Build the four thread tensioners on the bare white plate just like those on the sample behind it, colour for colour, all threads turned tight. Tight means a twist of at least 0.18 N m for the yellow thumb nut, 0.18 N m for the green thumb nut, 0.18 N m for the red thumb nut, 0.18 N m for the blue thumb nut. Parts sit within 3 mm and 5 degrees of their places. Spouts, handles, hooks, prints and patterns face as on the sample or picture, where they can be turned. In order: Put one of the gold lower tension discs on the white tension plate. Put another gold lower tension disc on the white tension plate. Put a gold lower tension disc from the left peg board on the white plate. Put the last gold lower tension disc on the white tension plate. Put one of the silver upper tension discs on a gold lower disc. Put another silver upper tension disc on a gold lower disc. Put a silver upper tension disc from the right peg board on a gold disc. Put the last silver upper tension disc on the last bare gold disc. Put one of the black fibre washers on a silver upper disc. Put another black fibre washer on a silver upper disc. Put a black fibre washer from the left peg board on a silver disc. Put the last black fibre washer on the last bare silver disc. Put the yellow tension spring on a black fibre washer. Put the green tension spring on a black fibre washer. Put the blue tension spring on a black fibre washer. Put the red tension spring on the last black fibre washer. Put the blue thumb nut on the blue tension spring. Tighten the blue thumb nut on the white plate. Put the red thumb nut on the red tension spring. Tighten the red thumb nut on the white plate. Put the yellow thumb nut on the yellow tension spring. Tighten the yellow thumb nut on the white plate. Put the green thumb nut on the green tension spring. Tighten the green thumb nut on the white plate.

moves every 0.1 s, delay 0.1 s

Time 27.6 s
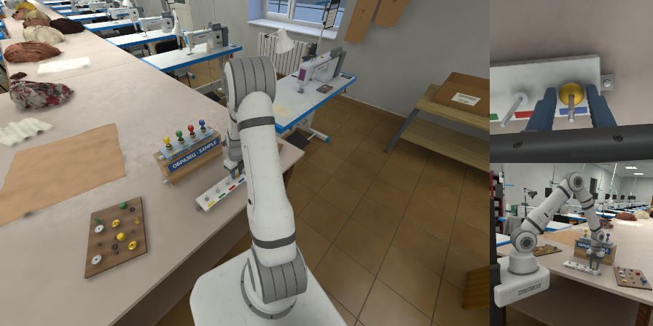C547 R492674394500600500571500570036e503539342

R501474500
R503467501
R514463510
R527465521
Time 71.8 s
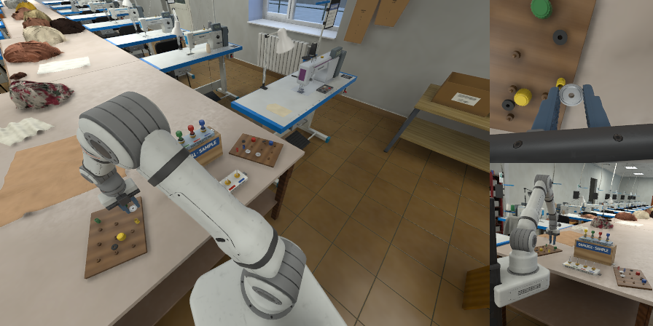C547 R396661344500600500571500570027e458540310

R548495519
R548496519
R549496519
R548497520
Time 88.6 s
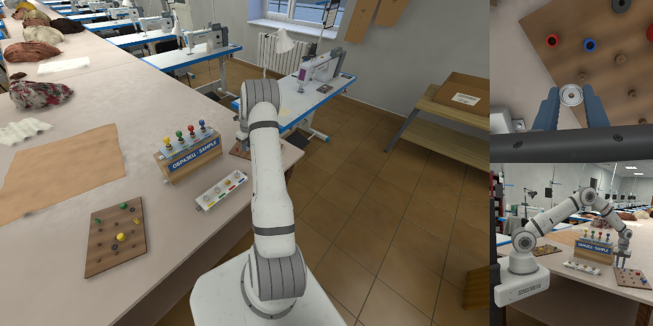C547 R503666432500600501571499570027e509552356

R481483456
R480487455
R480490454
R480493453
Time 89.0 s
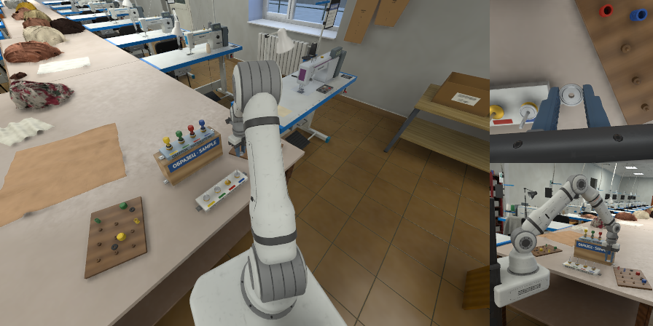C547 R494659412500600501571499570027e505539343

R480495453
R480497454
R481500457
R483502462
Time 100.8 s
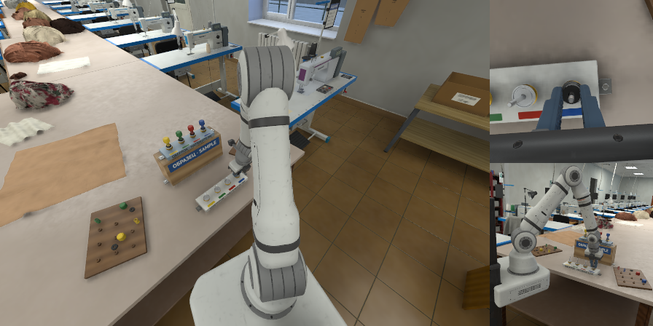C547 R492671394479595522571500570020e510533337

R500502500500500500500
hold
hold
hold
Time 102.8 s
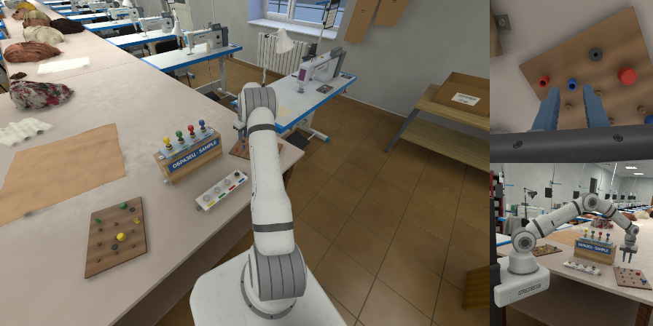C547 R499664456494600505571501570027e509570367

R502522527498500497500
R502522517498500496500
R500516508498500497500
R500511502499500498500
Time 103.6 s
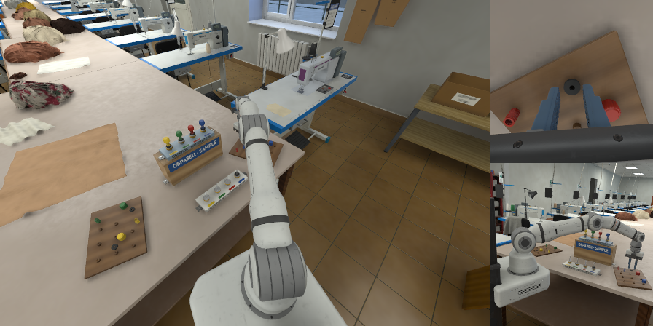C547 R500675464500600500571500570027e508591375

R500500500
R500502501
R500505501
R500506500
R500505500
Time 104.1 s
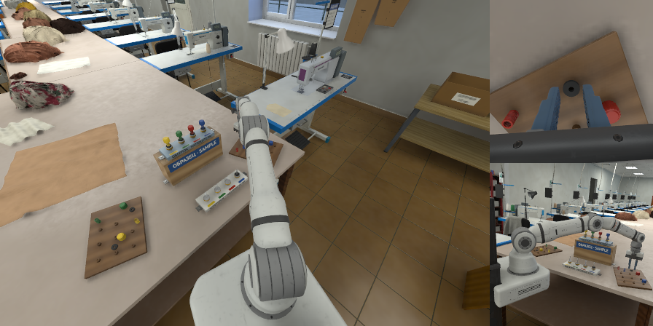C547 R500676464500600500571500570027e508592375

R500504500
R500505500
R500505500
R500505500
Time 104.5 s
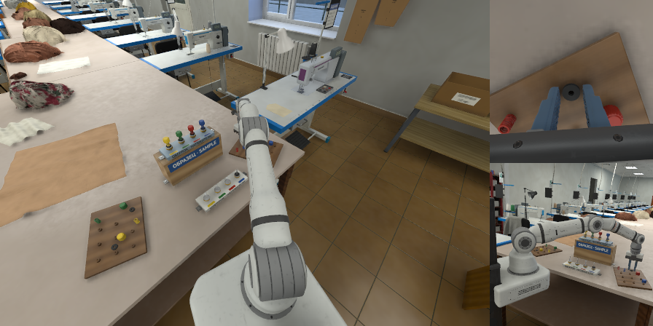C547 R500679464500600500571500570027e508594375

R500505500
R500500500
hold
hold
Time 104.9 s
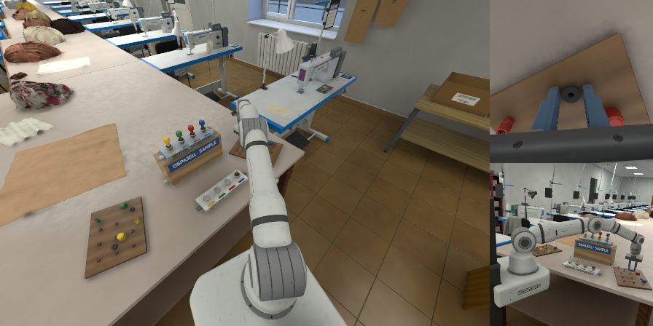C547 R500679465500600500571500570027e508594375

hold
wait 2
R500500499500500500482
hold
hold
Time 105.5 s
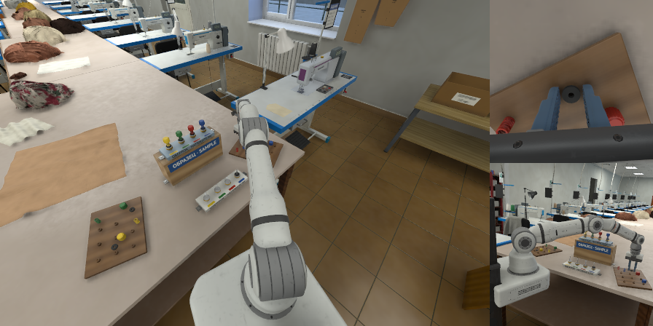C547 R500679464500600500571500570027e508594375

R501500500
hold
hold
hold
R500493499
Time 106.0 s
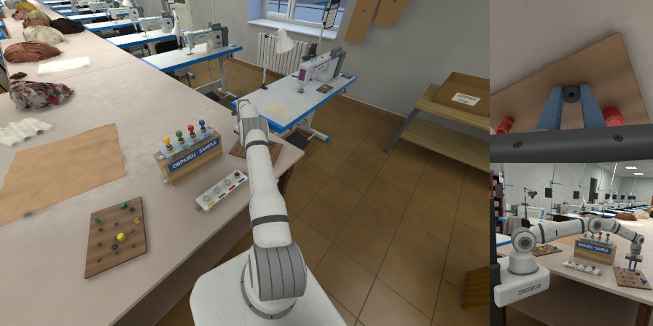C547 R500679464500600500571500570021e508594375

R499486497
R497478488
R495474478
R492474467
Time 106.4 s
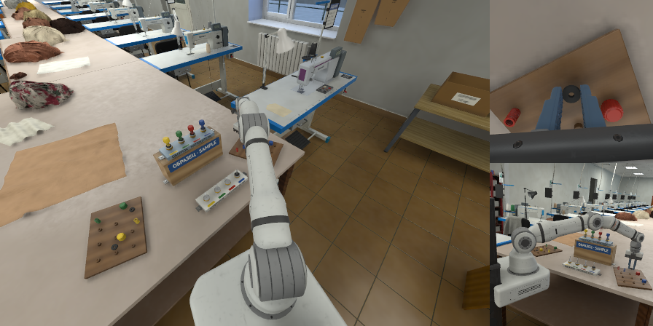C547 R499673461500600500571500570021e507581372

R491477459
R490481454
R489485452
R489489452
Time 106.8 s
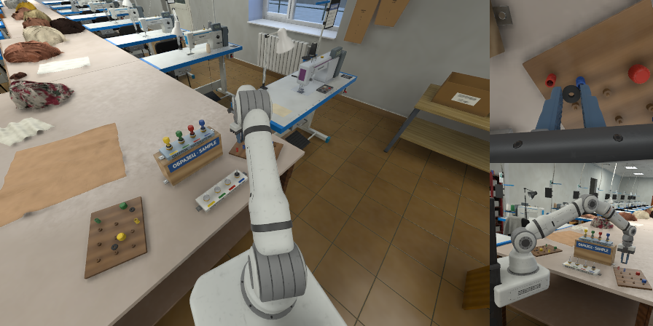C547 R496664446500600501571499570021e506563363

R489491452
R489492451
R489494451
R489495451
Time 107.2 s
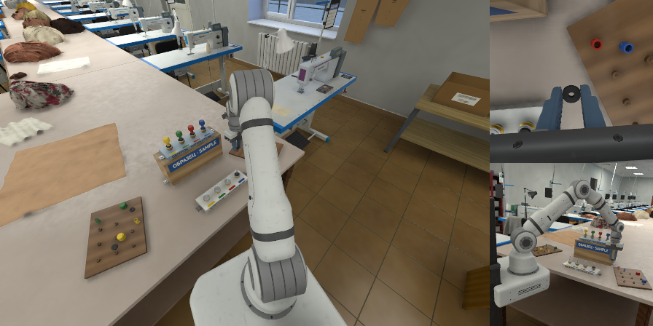C547 R490660422500600501571499570021e503543347

R489496451
R489497451
R489499452
R490501455
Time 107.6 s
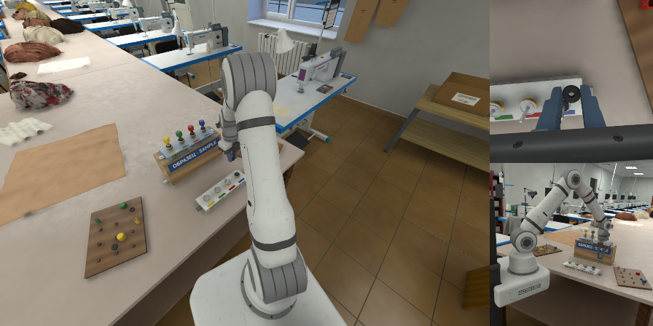C547 R485658401500600501571500570021e501533335

R491503459
R493505467
R495506476
R497507488
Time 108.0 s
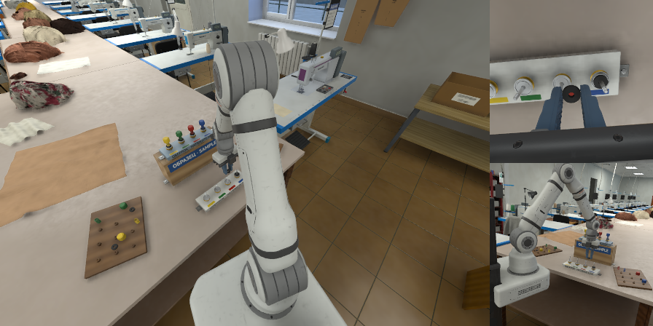C547 R481660385500600500571500570021e500529328

R499506496
R500504500
hold
hold
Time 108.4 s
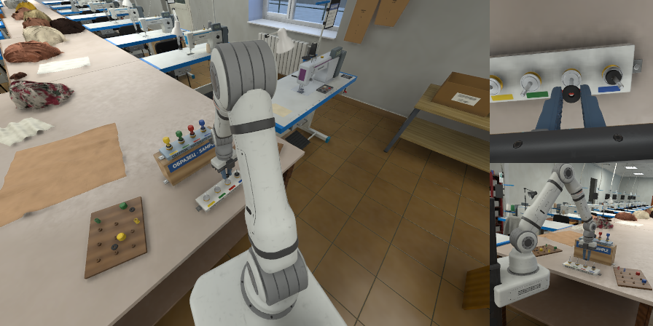C547 R481662383500600500571500570021e499530329

hold
R499501500
R499502500
R500504500
R500505500
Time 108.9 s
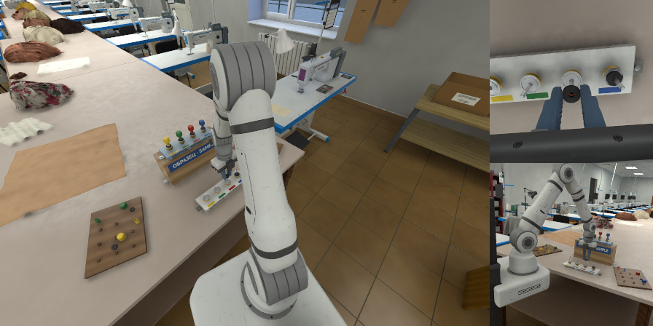C547 R481663383500600500571500570021e499530329

hold
R500501500
hold
hold
R500505500
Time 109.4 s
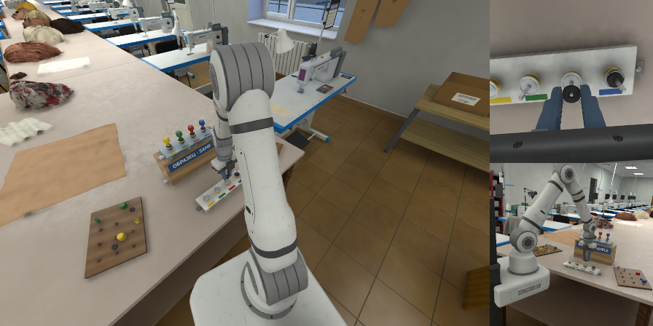C547 R481664383500600500571500570021e499531330

R500509500
R500512500
R500513500
R500512500
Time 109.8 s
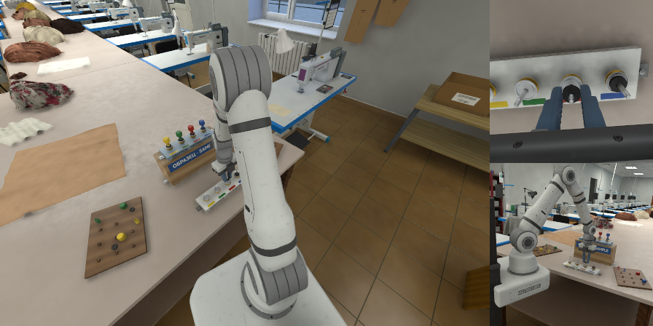C547 R481669383500600500571500570021e498533333

R500509500
R500506500
R500504500500500500510
R500502500500500500507
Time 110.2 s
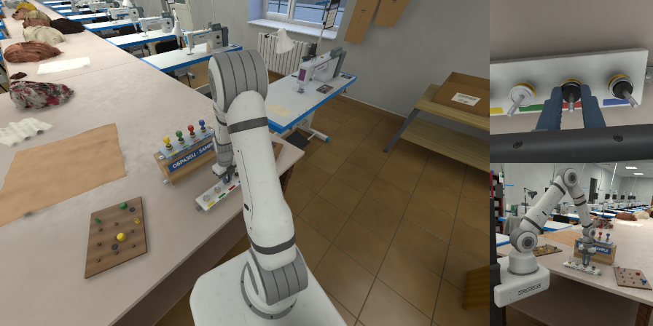C547 R481672383500600500571500570021e497535335

hold
hold
hold
hold
hold
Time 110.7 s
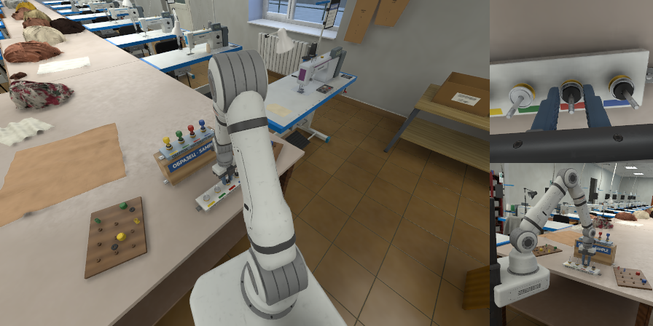C547 R481672383500600500571500570028e497535335

hold
R500492500
R500484499
R497476497500501500500
R491471493500502500500
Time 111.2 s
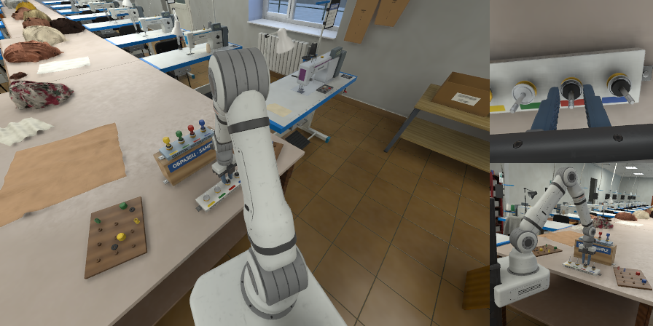C547 R480668383500600500572500570028e498532331

R478472485500503500500
R467478476500503500500
R460485471500503500500
R458490470500504500500
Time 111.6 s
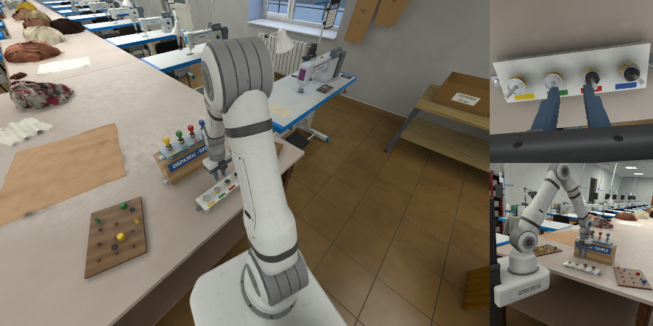C547 R469657375500600501574500567028e495526320

R458493470499504500500
R457495470499503500500
R457497471500503500500
R457498470500504501500
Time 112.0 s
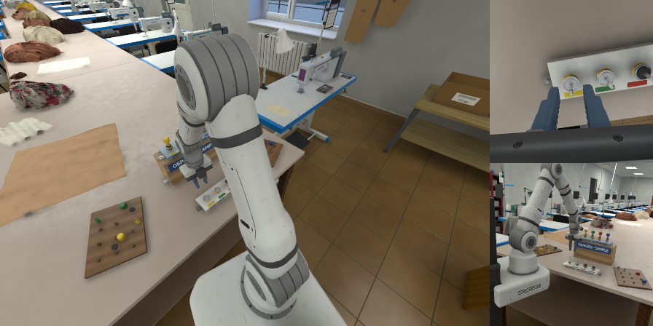C547 R451654362501600500578499563028e487525313

R457499470500504501500
R458500470500503501500
R458501470499503500500
R457502470499503500500
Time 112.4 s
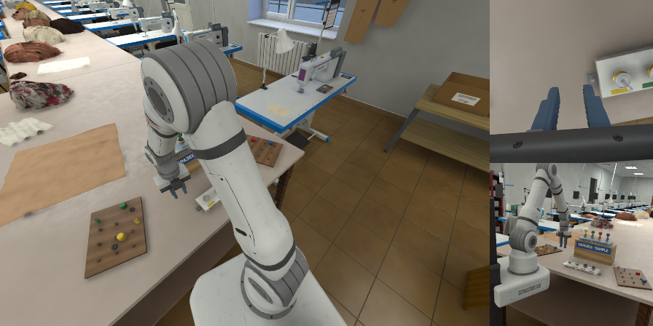C547 R432654349500600501581499558028e479527308

R457503470500504501500
R458504470500504501500
R458505470500503501500
R458507470499503500500
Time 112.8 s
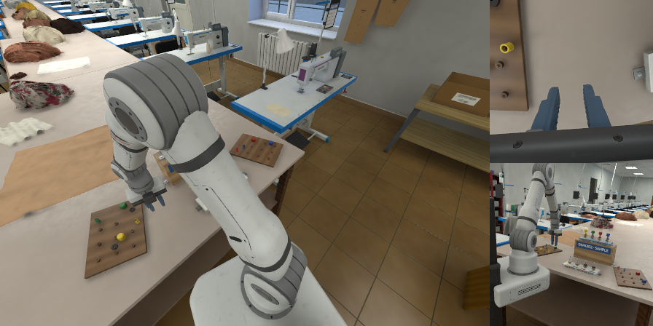C547 R416655338500600501584499554028e471529305

R458509471499504500500
R458510471500504501500
R459513471500503501500
R460515471500503500500
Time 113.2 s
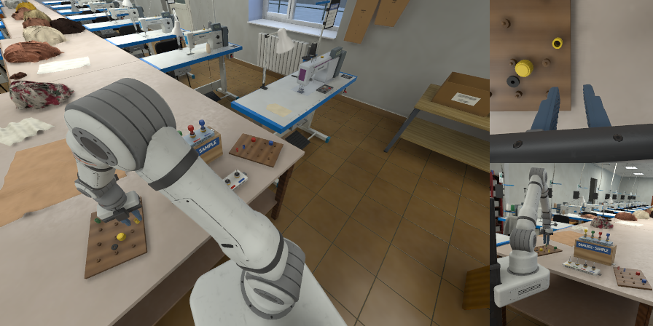C547 R395659324500600500587500549028e456538299

R464519474500503500500
R469522478500503501500
R478523485500504501500
R486522491500504501500
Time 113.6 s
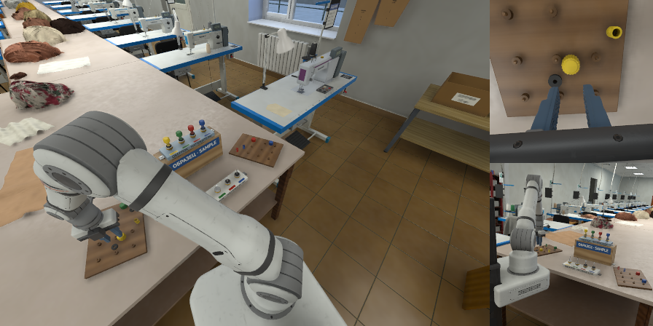C547 R380668314501600500589499545028e445547296

R493517495
R498512498499502500500
hold
R500501501
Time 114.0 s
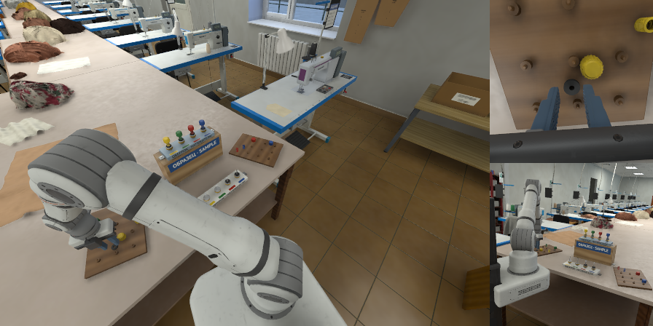C547 R378674312500600500591500542028e442551296

hold
hold
R500500500
R501502500
R501505499
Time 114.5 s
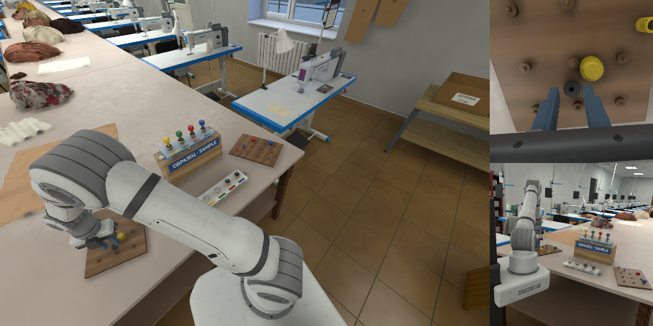C547 R378675312500600500591500541028e442551296

R500506499
R500505500
R500505500
R501506500
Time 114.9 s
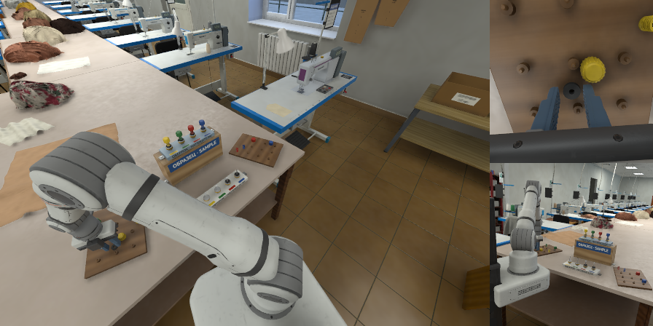C547 R378677312500600500591500541028e441552296

R500506500
R500505500
R500500500
hold
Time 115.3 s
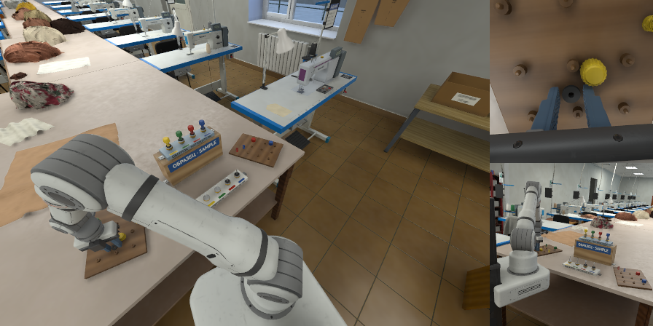C547 R378679312500600500591500541027e440553296

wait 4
R500500500500500500481
hold
hold
hold
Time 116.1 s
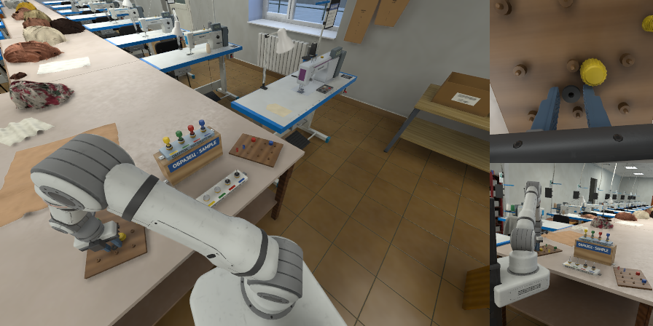C547 R378679312500600500591500541022e440553296

hold
hold
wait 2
R500493500
R502485501
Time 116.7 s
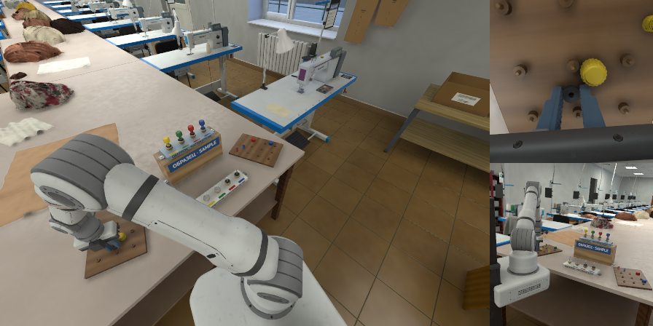C547 R378679312500600500591500541020e441552296

R510478503501499500500
R520475507500497500500
R531476512500496500500
R540479516500496500500
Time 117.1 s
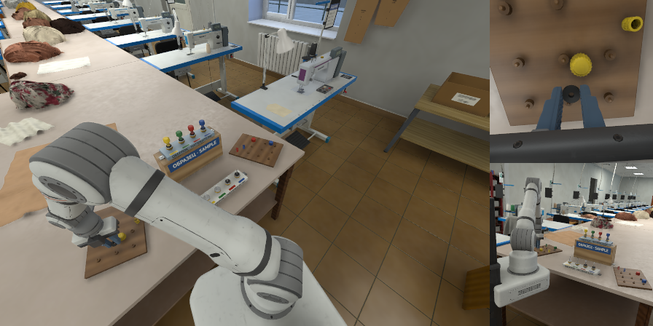C547 R384669314500600500590500544020e449543297

R545483518500496500500
R546487519500495500500
R545490521500495499500
R545491523500496499500
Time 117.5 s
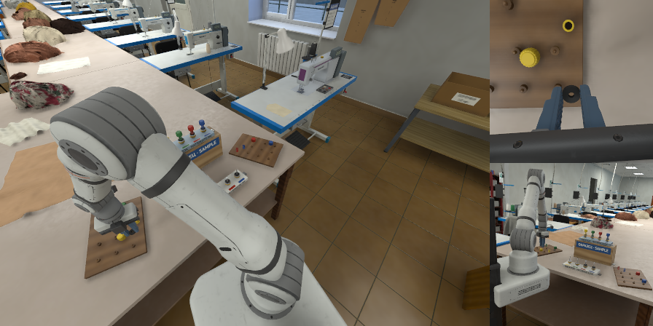C547 R401663321499600500587501549020e459535299

R545492524500496499500
R544494525500495499500
R543495527500495499500
R542496528500496500500
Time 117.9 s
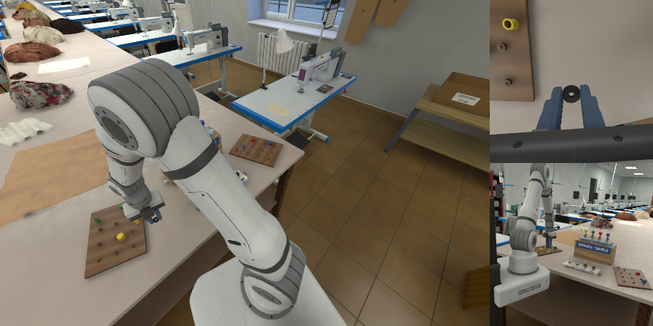C547 R422659332500600500583500556020e474528304

R541497529501496500500
R540498531501495499500
R540499532500495499500
R539500533500496500500
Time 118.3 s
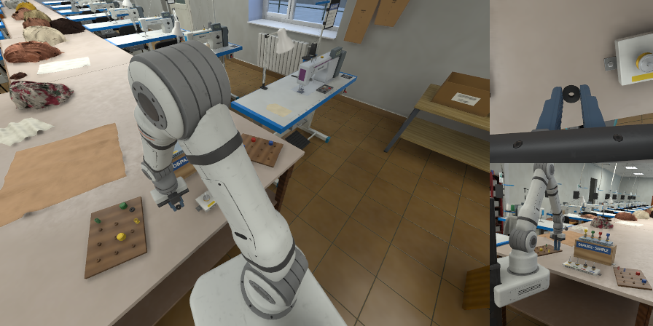C547 R438658343500600500580500561020e481525307

R535501532501496500500
R530502529501495499500
R523505524500495499500
R516506518500496500500
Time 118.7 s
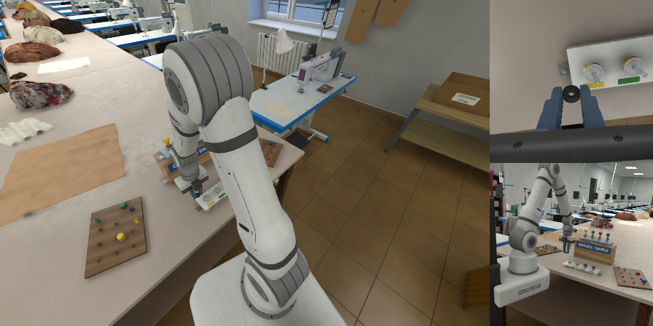C547 R455659358500600500575500567020e489526315

R508507510501497500500
R503506503501497500500
R500504500
hold
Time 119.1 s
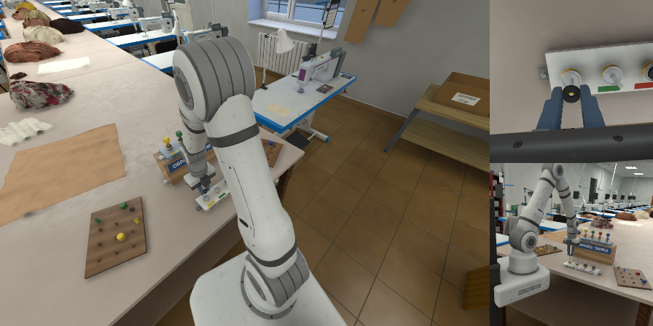C547 R459662361500600500571500570020e489527318

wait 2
R500500500
R500501500
R500503500
R500505500
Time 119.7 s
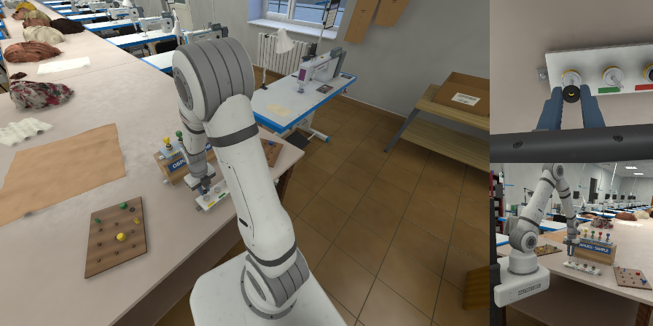C547 R458662361500600500571500570020e489527318

R500505500
hold
hold
hold
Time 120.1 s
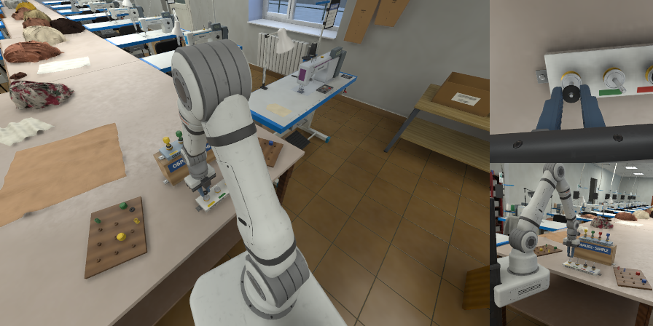C547 R458664361500600500571500570020e488528319

R500505500
R500512500
R500515500
R500515500
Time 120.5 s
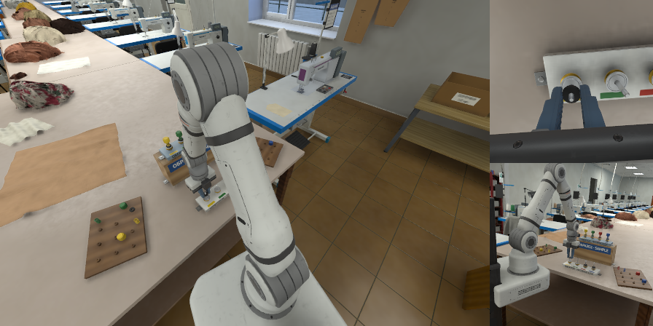C547 R458668361500600500571500570020e486530322

R500511500
R500508500500500500510
R500504500500500500508
hold
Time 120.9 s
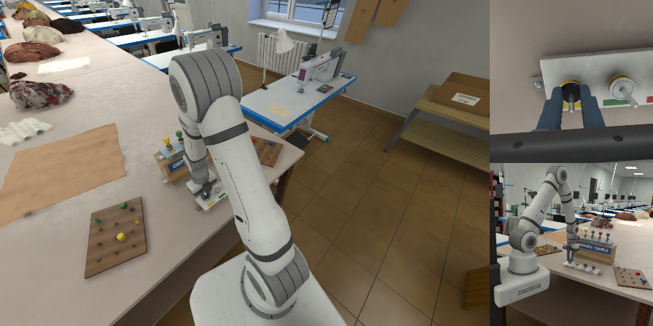C547 R458672361500600500571500570020e484532324

hold
hold
hold
R500493499
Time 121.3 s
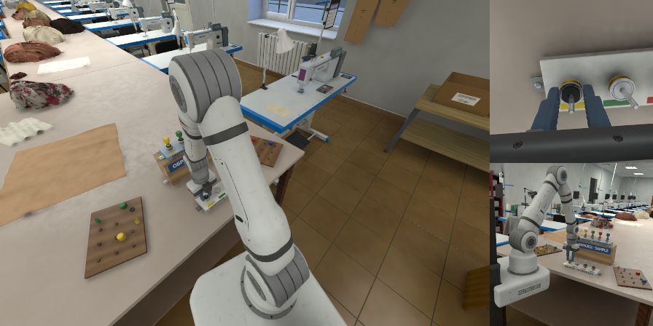C547 R458672361500600500571500570028e484532324

R499485499
R495476499
R488471498
R473475496
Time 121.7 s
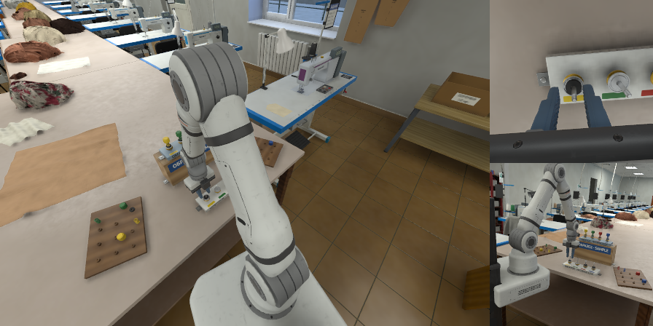C547 R456663361500600500571500570028e487527318

R458483494
R450491493
R449494492
R449497492
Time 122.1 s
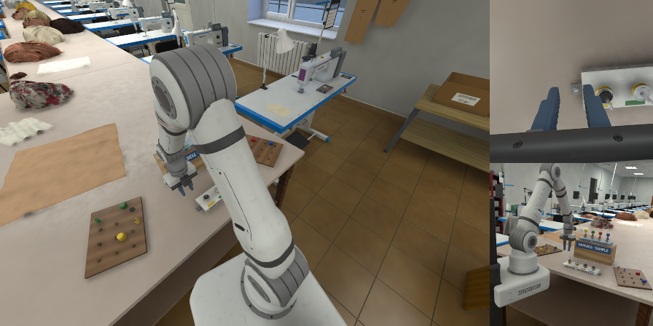C547 R436657358500600500571500570028e480529314

R449499493
R449502493
R449503493
R449505492
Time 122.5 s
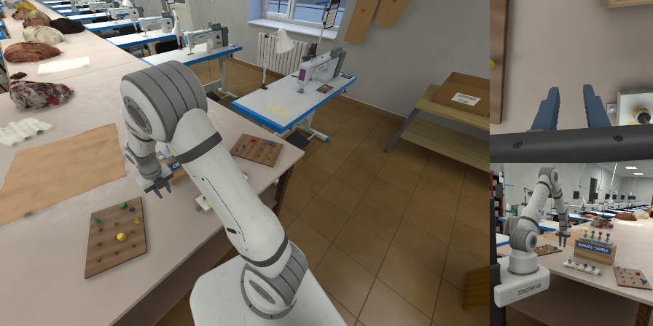C547 R413658355500600500571500570028e467535314

R449507492
R450510493
R451513493
R456517494
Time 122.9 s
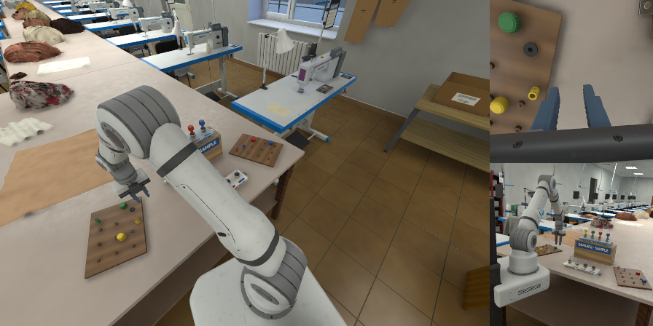C547 R392662353500600500571500570028e454546315

R462520494
R472522496
R482522497
R492518499
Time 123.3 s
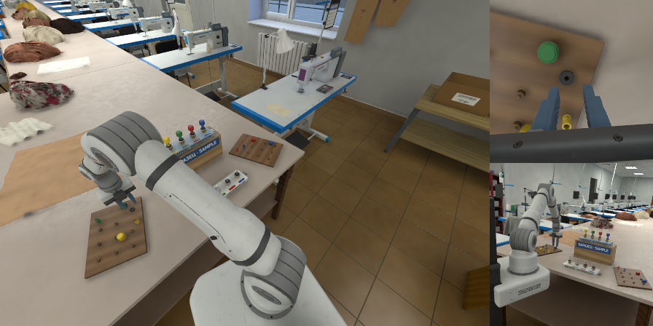C547 R379671351500600500571500570028e444557316

R498512500
R500505500
hold
hold
